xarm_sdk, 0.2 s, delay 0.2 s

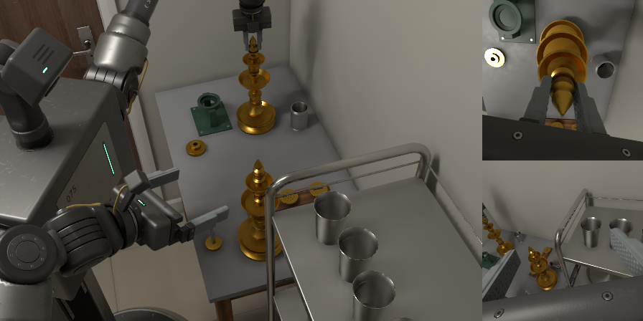R 391 -88 1432, 51 79 -35, 85 -53 5, 110. L 272 768 1085, 0 1 -100, 94 33 0, 27. Base. Camera 626 -594 2112, -20 64 -74, 97 24 -5
right.set_servo_cartesian([391.5, -87.9, 1432.5, 171.8, -69.4, 65.6])
right.set_gripper_position(850)
left.set_servo_cartesian([271.8, 767.7, 1084.6, 179.8, -0.4, 109.5])
left.set_gripper_position(212)
base.move(0.0, 0.0, 0.0)

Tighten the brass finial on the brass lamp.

right.set_servo_cartesian([392.0, -88.9, 1432.4, 171.9, -69.5, 65.5])
left.set_servo_cartesian([271.5, 765.9, 1085.3, 180.1, 0.1, 56.5])
left.set_gripper_position(3)
